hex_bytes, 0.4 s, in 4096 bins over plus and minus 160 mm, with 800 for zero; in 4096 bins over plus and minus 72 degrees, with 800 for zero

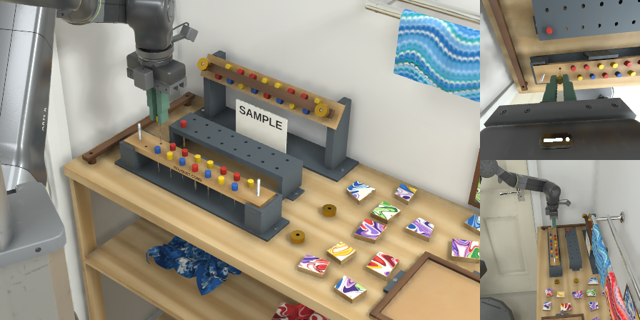R -152 813 1319, 0 100 0, 78 0 -62, 11. Camera 944, 0 57 82, 100 -1 0

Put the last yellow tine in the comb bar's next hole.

803807A08800800800FFF
